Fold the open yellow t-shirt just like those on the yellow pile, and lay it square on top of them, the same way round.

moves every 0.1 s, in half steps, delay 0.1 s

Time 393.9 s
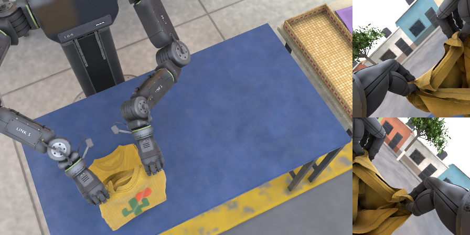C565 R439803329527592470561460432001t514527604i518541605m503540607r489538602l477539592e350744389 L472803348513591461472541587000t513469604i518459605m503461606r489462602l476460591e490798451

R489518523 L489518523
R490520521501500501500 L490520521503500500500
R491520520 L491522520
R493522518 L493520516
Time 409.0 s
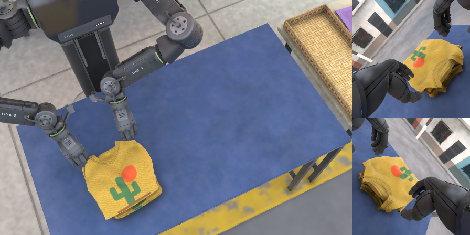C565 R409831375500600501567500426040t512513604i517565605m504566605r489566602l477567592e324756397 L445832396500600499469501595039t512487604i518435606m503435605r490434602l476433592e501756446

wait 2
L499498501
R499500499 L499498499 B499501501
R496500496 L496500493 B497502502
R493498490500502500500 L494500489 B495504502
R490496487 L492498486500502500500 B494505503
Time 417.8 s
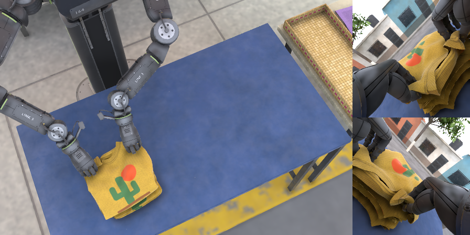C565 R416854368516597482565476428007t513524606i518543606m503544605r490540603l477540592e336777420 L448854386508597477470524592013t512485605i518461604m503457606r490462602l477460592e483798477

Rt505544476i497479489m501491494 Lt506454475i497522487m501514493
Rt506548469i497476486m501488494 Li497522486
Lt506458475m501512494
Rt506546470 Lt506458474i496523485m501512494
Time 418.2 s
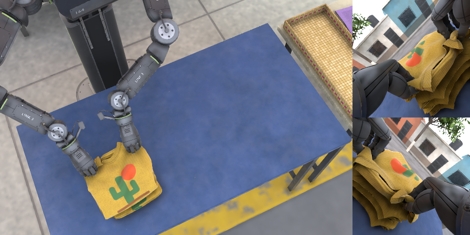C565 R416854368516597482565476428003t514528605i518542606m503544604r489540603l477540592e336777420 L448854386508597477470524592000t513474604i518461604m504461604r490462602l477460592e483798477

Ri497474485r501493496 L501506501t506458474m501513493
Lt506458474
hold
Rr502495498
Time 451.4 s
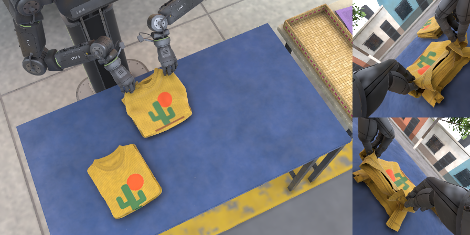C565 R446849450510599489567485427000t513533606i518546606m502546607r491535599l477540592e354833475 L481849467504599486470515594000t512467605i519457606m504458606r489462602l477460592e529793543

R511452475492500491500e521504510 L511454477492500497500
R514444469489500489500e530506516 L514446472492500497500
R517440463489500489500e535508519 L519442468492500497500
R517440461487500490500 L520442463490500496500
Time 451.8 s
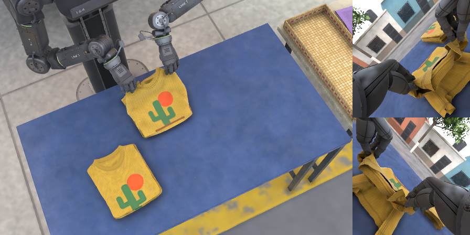C565 R449841445515598484566478428000t513533606i518546606m502546607r491535599l477540592e358834477 L484841463506598482470519593000t512467605i519457606m504458606r489462602l477460592e531790542

R519440459487500490500 L520444463490500496500
R520442458489500489500 L521448462490500496500
R520446455490500490500 L522450459492500497500
R523448452492502491500e547498479 L524452456492500497500
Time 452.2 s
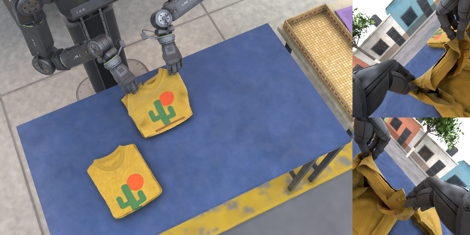C565 R453831438520595478564470430000t513533606i518546606m502546607r491535599l477540592e364835476 L488832456508597477470525592000t512467605i519457606m504458606r489462602l477460592e532786540

R526450452493500493500e554498483 L527452454492500497500
R527452451494500494500e555496485 L527456454492498497500
R526456455494500494500 L524460456492500497500
R522464459494500494500 L520468461492500497500
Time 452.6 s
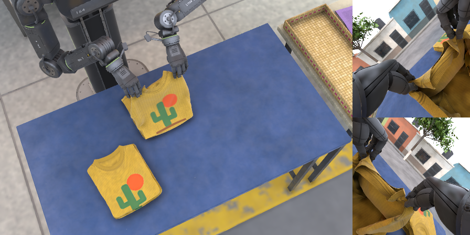C565 R458823429524594474563465431000t513533606i518546607m502546607r491535599l477540592e372834472 L492824448509596472470529591000t512467605i519457606m504458606r489462602l477460592e533783537

R516472468 L514474469
R511480477496500496500e512490469 L511480477496500499500
R504486487
R500494494 L501494496
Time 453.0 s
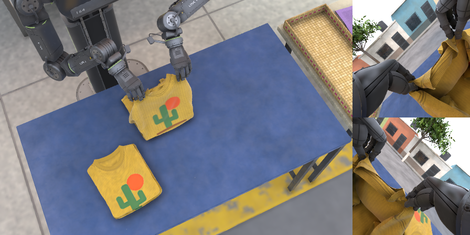C565 R461818424526592472562462432000t513533606i518546607m502546607r491535599l477540592e377833468 L495820443510595469471532590000t512467605i519457606m504458606r489462602l477460592e534782535

hold
hold
hold
hold
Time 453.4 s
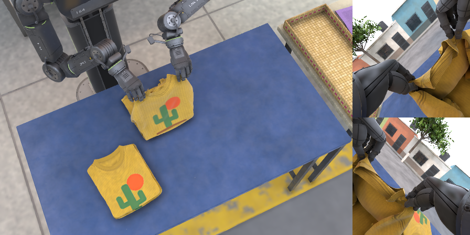C565 R461818423526592471562461432000t513533606i518546607m502546607r491535599l477540592e377832466 L496820442510595469471533590000t512467605i519457606m504458606r489462602l477460592e534781535

B506500500
B517500500
B530501501
B541501501
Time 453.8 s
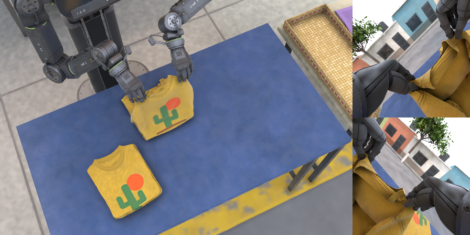C565 R463817420527592471562461432000t513533606i518546607m502546607r491535599l477540592e378832464 L497819439510594469471533590000t512467605i519457606m504458606r489462602l477460592e535782532

B548501501
B551500500
B550500500
B545501501
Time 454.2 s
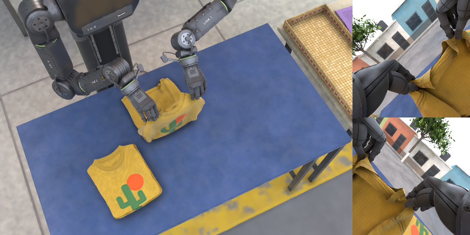C565 R474818401526592472562461432000t513533606i518546607m502546607r491535599l477540592e388832447 L509820420510595469471532590000t512467605i519457606m504458606r489462602l477460592e545782516

B536501501
B524500500
B511500500
hold
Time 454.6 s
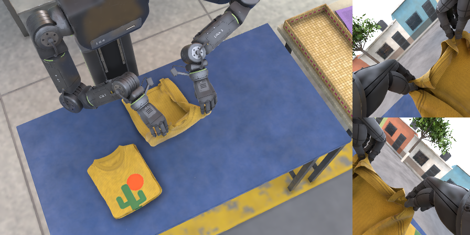C565 R482818389526592472562461432000t513533606i518546607m502546607r491535599l477540592e396832433 L516820408510595469471532590000t512467605i519457606m504458606r489462602l477460592e553781503

hold
hold
hold
hold
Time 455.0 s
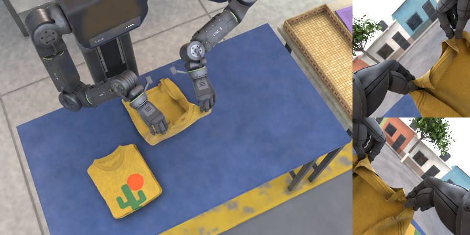C565 R481817391527592471562461432000t513533606i518546607m502546607r491535599l477540592e397832433 L515820410510594469471533590000t512467605i519457606m504458606r489462602l477460592e553781502

hold
hold
hold
hold
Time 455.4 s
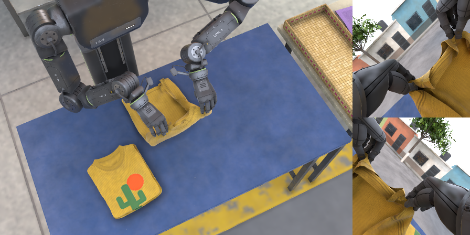C565 R481818390526592471562461432000t513533606i518546607m502546607r491535599l477540592e397832433 L516820409510595469471533590000t512467605i519457606m504458606r489462602l477460592e553782502

hold
R501504493 L500502494
R504508487 L503506489
R509514480 L509512480
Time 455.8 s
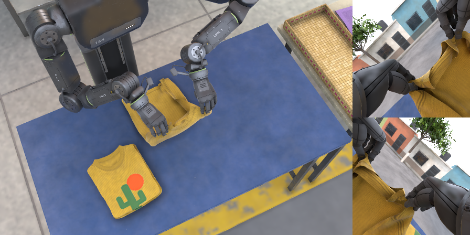C565 R482818389526592472562461432000t513533606i518546607m502546607r491535599l477540592e397832433 L516820409510595469471533590000t512467605i519457606m504458606r489462602l477460592e553782502

R514518472501500501500 L513518473
R519526462 L519526465
R522534456 L522532459501500501500
R524538454501500501500e502488467 L522538456
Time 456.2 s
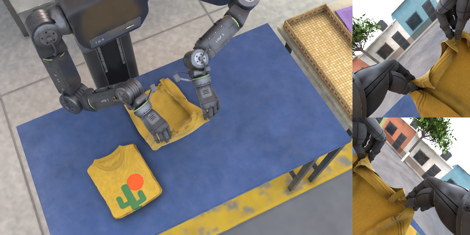C565 R484822384526593472563462432000t513533606i518546607m502546607r491535599l477540592e398832431 L519824404510595469470532590000t512467605i519457606m504458606r489462602l477460592e553783500

R523540452e496484453 L522538456
R522542453501502501500e493480445 L520540458501500499500
R522544456503502500500e493478445 L520540458
R522544456504502501500e495476446 L520542461503500500500
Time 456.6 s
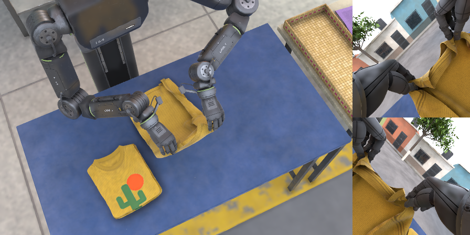C565 R489829376524593473563464431000t513533606i518546607m502546607r491535599l477540592e398829424 L523831396510595470470531590000t512467605i519457606m504458606r489462602l477460592e551786495

R520546458504500501500e499474450 L520544461
R519548459503500503500e506478460 L520546463503500500500
R520550461503500503500e509478463 L519546465503500500500
R519552462504500504500e513478465 L519548465504500501500
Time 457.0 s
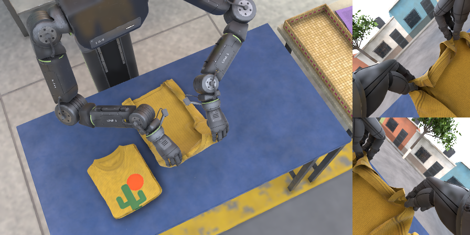C565 R493838369523594475563466430000t513533606i518546607m502546607r491535599l477540592e397825416 L527839389509596472470529591000t512467605i519457606m504458606r489462602l477460592e549789490

R517552463504500504500e517480472 L517550466
R517554466506500503500e521484482 L519552468504500501500
R519554468504500504500 L516552470
R517556469 L514552472504500501500
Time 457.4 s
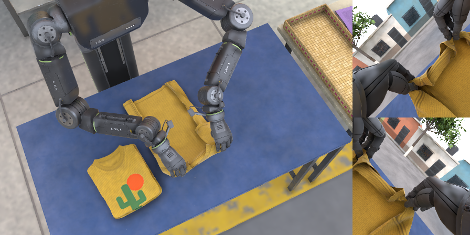C565 R496847362520595478564470429000t513533606i518546606m502546607r491535599l477540592e400822411 L530848383508596475470527592000t512467605i519457606m504458606r489462602l477460592e546791485

R516556470503500503500 L514554472504500501500
R514558472504500504500 L516554473504500501500
R514558475506500503500 L514554475504500501500
R511554477 L510550479504500501500
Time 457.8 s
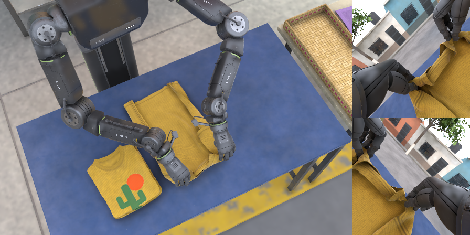C565 R499857357518596480564473428000t513533606i518546606m502546607r491535599l477540592e405821411 L533858378507597477470524592000t512467605i519457606m504458606r489462602l477460592e543795479

R509546483503500503500 L509542483504500501500
R504536487 L506532489e483506472
R503524492501500501500 L503524492503498500500
R501516496 L501514496
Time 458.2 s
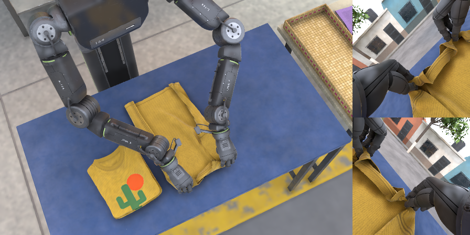C565 R501865354516597482565476428000t513533606i518546606m502546607r491535599l477540592e410819410 L534865375506598480470521593000t512467605i519457606m504458606r489462602l477460592e539797475

hold
hold
L499498501
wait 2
R499500499t506544473i497475487m502486492r499503501l500501500 L500500500499500499500t506461475i496524487m500511493r500498501l500498500
R499504499499500499500t503525488i499490495m501496496r498511503l499506501 L500504497t503479489i498508496m500500497r499491501l498493501
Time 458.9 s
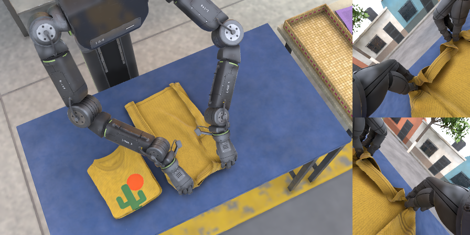C565 R501867354516597482565476428000t513533606i518546606m502546607r491535599l477540592e411819410 L535866375506598480469521593000t512467605i519457606m504458606r489462602l477460592e538797473

R500506497t500498498i499506499m501509499r498520503l499514501 L500506497496500499500t501503498i499491499m499488500r499486501l499485501
R500506497497500497500t500488499i499514500m501512499r499522503l500520500 L501506496t500512500i499485501m499488500r500486500l500484500
R500504497t499485498i499513499m501512499r500515501l501514499 L501506496496500499500t500516501i499484499m499486500r501492499
R500506497497500497500m501506499 L500506497496500499500t500513501i500490499m500492500r501492499
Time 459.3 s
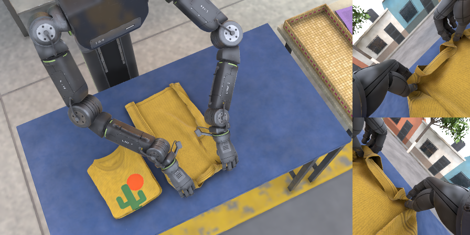C565 R502868353517597482565475428008t513532605i518551606m503553606r489552602l476553593e412819411 L535867374507598479470522593007t513469603i518450606m504449605r489449603l476447593e537798473

R501504496497500497500t500495500i500502499m500502500r500501499 L503504494496500499500t500505500i500498499m500496500l501496499
R504500493496500496500i500499500m500499500 L506500492496500499500
R506498489496500496500 L507498487496500499500t500499500m500501500
R507498487496500496500 L506498486494500497500
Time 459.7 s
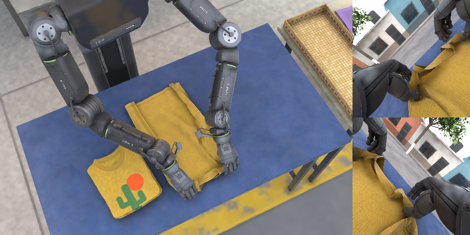C565 R502869352519596480564473428026t513520604i518559605m503559605r489558602l477560592e413818411 L536868373507597477470524592027t513480604i518441605m503441605r490442602l477441591e536800472

R507498487t500501500 L506498486
R506498489494500497500 L504496487494500497500
R506496489 L506496486
R506498489496500496500 L507496487496500499500
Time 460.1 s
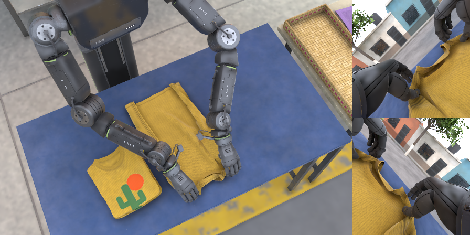C565 R504869350521595478564470429025t513520605i518558605m503558605r489558602l477560592e415817411 L537868370509596474470527591025t513480604i518442605m503442605r490442602l477440591e534800471

R506496489 L507498487496500499500
R506498489497500497500 L504498487496500499500
L503498492496500499500
hold
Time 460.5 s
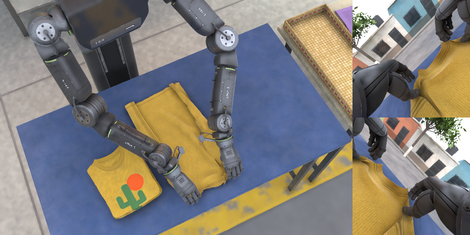C565 R505868347522594476563467430025t513521605i518558605m503558605r489558602l477560592e417816410 L539868368509596472470530591025t513480604i518442605m503442605r490442602l477440591e533801469

R499498501499500499500
hold
hold
hold
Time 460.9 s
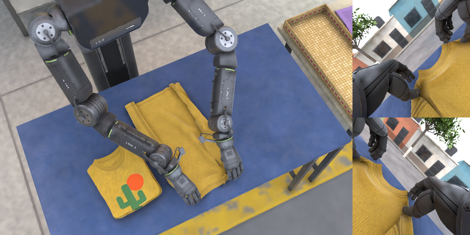C565 R505868347523594475563466430025t513521605i518558605m503558605r489558602l477560592e417816410 L539868367510595471470531590025t513480604i518442605m503442605r490442602l477440591e532801469

hold
R497490500 L499490501
R496482501 L499482501
R496468501 L500470503
R494460503 L500460506
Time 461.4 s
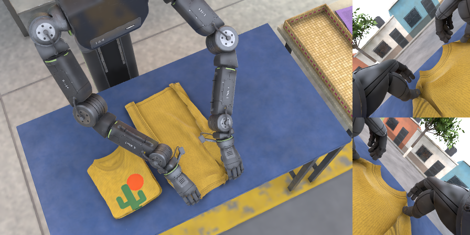C565 R505867347523594475563466430025t513521605i518558605m503558605r489558602l477560592e417816410 L539866367509595471470531590025t513480604i518442605m503442605r490442602l477440591e533801469

R491450503501500501500 L500452508503502500500
R489446506503498503500 L500446511504502501500
R483444511506498506500 L496446518507502501500e534456509
R479446518508498509500 L493446527508502503500
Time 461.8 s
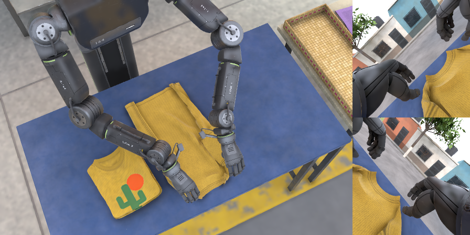C565 R504859347522595476564468430025t513521605i518558605m503558605r489558602l477560592e413816408 L539859368509596472471529591025t513480604i518442605m503442605r490442602l477440591e537797471

R472446528510498510500e468496479 L487446535511502503500
R467448535510498510500 L483448542513502504500
R463452542510496510500 L478452549513502504500
R460456545511496509500 L476456555513504504500
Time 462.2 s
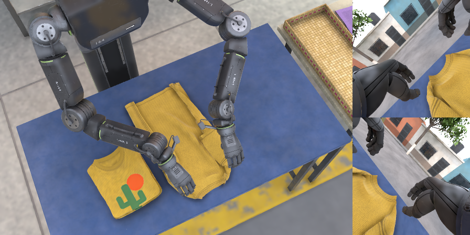C565 R500850352517597481566475429025t513521605i518558605m503558605r489558602l477560592e407816405 L537850374507597478471523593025t513480604i518442605m503442605r490442602l477440591e544789475

R460460548513496510500 L474460556513504504500
R460464548511498511500 L473466558513504504500
R461470549510498510500 L473470555513502504500
R463474548510498510500 L473476552511502503500
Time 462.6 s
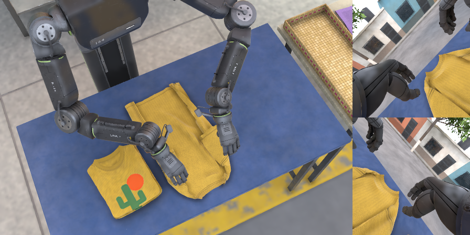C565 R493843360512599488568483429025t513521605i518558605m503558605r489558602l477560592e401817405 L534843384505599484472516595025t513480604i518442605m503442605r490442602l477440591e548784481

R463478548508498509500 L473478552511502503500
R463480548508498509500 L471480551511502503500e514478526
R466482551508498509500 L471480554511504503500e513478524
R464484552508498509500e479500498 L470482555510504504500e511480526
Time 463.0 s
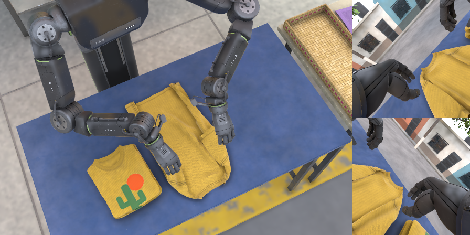C565 R487840369507599493570490429025t513521605i518558605m503558605r489558602l477560592e397818405 L529840393503600491473510596025t513480604i518442605m503442605r490442602l477440591e551781486

R466486553507498507500e470488481 L468486556510504504500
R466486553508496506500e458458449 L468488556511502503500
R467490549508496506500e458440435 L470492552510502501500
R469494542507498507500e465434436 L474494545507502501500
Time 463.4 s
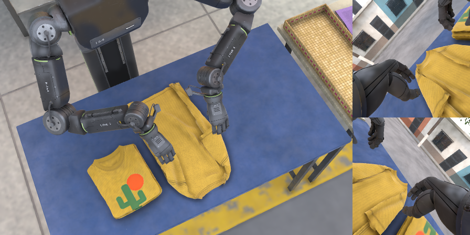C565 R482837378503600497572495430025t513521605i518558605m503558605r489558602l477560592e391817403 L524838402501600496475504597025t513480604i518442605m503442605r490442602l477440591e553778491

R474498534506500506500e476446453 L479496535507502501500
R481498527504500504500e485460467 L484496527
R489498517e492476480 L489498517
hold
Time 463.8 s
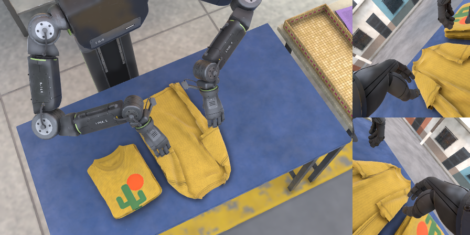C565 R478837384500600500572499431025t513521605i518558605m503558605r489558602l477560592e386807394 L521837408500600500476500597025t513480604i518442605m503442605r490442602l477440591e554777494

hold
L499498501
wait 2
R499500501500496500500t500497500i500503500m500503500r500504500l500503500 L497500500500504500500t500503500i500497500m500497500r500497500l500497500
R501502501500490500500e497488491 L497502500500510500500
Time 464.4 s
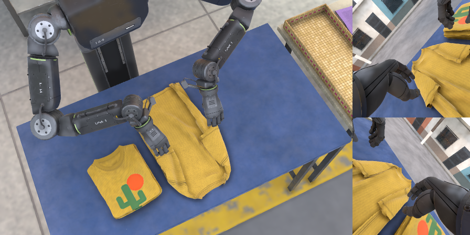C565 R477837384500600500572500431025t513521605i518558605m503558605r489558602l477560592e386806393 L521837409500600500476500597025t513480604i518442605m503442605r490442602l477440591e554777495

R503506503500484500500r500503500l500503500e494486489 L497504497500516500500m500497500
R504508504500478500500 L496506496500522500500
R506512506500472500500 L496510496500528500500
R508512506501466499500 L494514494500534500500
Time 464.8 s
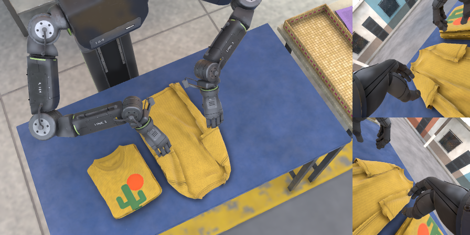C565 R478838384500600500577500437030t513518605i518561605m503561605r489562602l477563592e385804391 L520838408500600500484500599031t513482604i518439605m503439605r490439602l477437591e554777495

R510516507501464499500 L494516494500536500500
R510520507500462500500 L494518494500538500500
R510522507500462500500 L494522494499538501500
R508524506500460500500 L493524493500540500500
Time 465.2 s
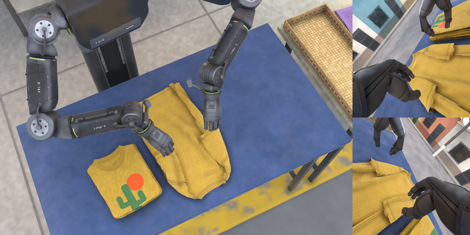C565 R480841385500600500589501454031t513518605i518561605m503561605r489562602l477563592e384803390 L520841407500600501504499600031t513482604i518439605m503439605r490439602l477437591e554776495

R508524506501460499500 L493526493500540500500
R508526506501462499500 L493526493500538500500
R508528506500462497500 L494528494500538500500e496494473
R508528506499462499500 L494528494500538500500e496490470
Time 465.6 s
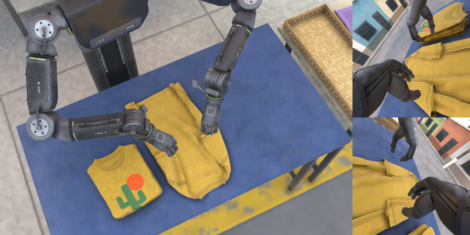C565 R482845386499600501597501476031t513518605i518561605m503561605r489562602l477563592e384802390 L519845406500600501527499596031t513482604i518439605m503439605r490439602l477437591e554776492

R508530506500462500500 L493530496500538500500
R508530506500462500500 L494530494497538500500
R508532506500462500500 L494532494497538500500
R508536506500462500500 L493536496499540499500
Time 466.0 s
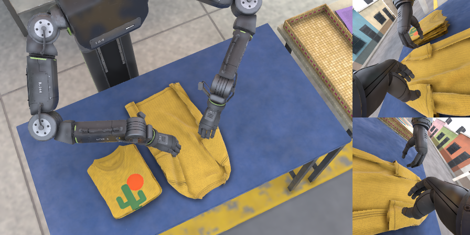C565 R483850387499600500600501498031t513518605i518561605m503561605r489562602l477563592e386801389 L518851405500600501548499588031t513482604i518439605m503439605r490439602l477437591e553775487

R507540507500462500500 L492540494500540500500
R507542507500462500500 L492542494500540500500
R507538507499464499500 L493542496500534500500
R507534504499470499500 L493536499499530499500
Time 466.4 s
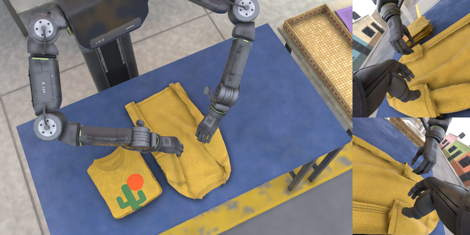C565 R485857388499600500598501521031t513518605i518561605m503561605r489562602l477563592e390801389 L517857403500600501567500574031t513482604i518439605m503439605r490439602l477437591e550780483

R504526504500476500500 L493528499499524499500
R501520504500482500500 L494522500500518500500
hold
hold
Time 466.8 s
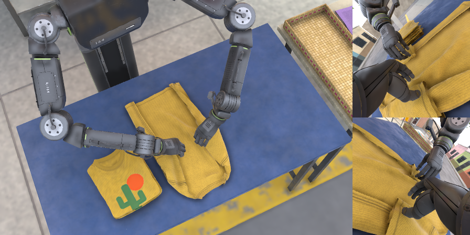C565 R486862388499600500593501536031t513518605i518561605m503561605r489562602l477563592e394802390 L516863403500600500578500563031t513482604i518439605m503439605r490439602l477437591e548785480

R499500501
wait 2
R499502501 L500502500
R499508501 L500506500499500501500
R499514501501500499500 L500512500
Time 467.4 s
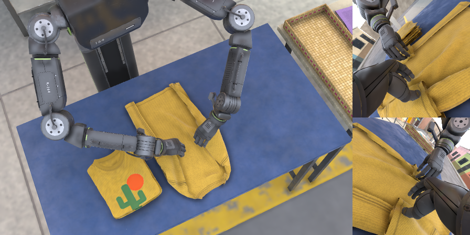C565 R486863388499600500593501538031t513518605i518561605m503561605r489562602l477563592e395803390 L516864403500600500579500562031t513482604i518439605m503439605r490439602l477437591e547786480

R499520501 L500516500497500503500
R499522501500500497500 L501518499
R499522501500500497500 L501518499497500503500
R499520499 L501514499
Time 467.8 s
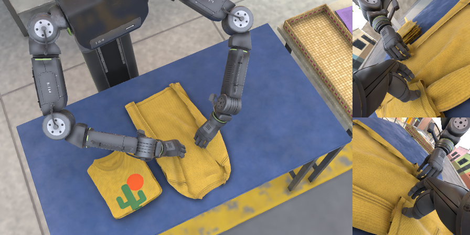C565 R487866388500600501593500538031t513518605i518561605m503561605r489562602l477563592e395804392 L517867402499600499579502562031t513482604i518439605m503439605r490439602l477437591e546789480

R500514500 L499512499
R499508501 L500508500497500500500
L499504501
hold
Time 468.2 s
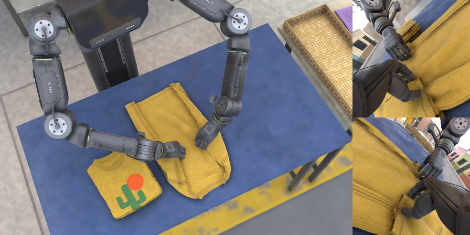C565 R487869388501600501593499537031t513518605i518561605m503561605r489562602l477563592e396805392 L517869402498600498579503562031t513482604i518439605m503439605r490439602l477437591e545791480

L499498501500500500500
hold
hold
R497500500t500506500i500495500m500495500r500495500l500494500 Lt499495500i500505500m500505500r500504500l500506500
R494500500e500496497 L501500504
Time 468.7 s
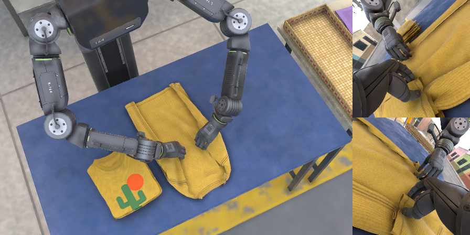C565 R487869388501600501593499538031t512518605i518561605m503561605r489562602l477563592e396805393 L517869402498600498579503562031t513482604i518439605m503439605r490439602l477437591e545791480

R493500499t500506500i500495500e499496496 L503500506m500505500r500504500
R493500499t500505500i500494500m500495500r500495500l500495500e499496496 L503498506t500496500i500505500m500505500r500504500l500505500
R493500499t500505500i500495500l500495500 L503498506m500505500r500504500l500505500
R493500499t500505500i500494500m500495500r500495500l500495500 L504498504t500497500i500505500m500505500r500504500
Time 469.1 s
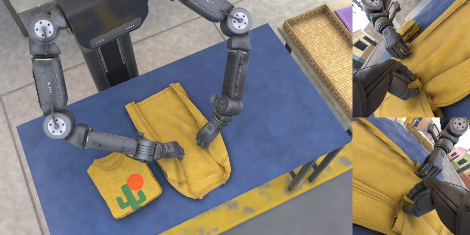C565 R486869388501600501593499538018t513524605i518554606m503554605r489555602l477556592e395805392 L518869403498600498579503562019t512477604i518445605m503446605r490444602l477444591e545791480

R493500499t500505500i500494500m500495500r500495500l500495500 L504498504t500496500i500505500m500505500r500504500l500504500
R493500499t500505500i500494500m500495500r500495500l500495500 L504498504t500496500i500505500m500505500r500504500l500504500
R493500499t500506500i500494500m500495500r500495500l500495500 L503498506t500496500i500505500m500505500r500504500l500504500
Rt500506500i500494500m500495500r500495500l501495500 L503500506t500496500i500505500m500505500r500504500l500504500
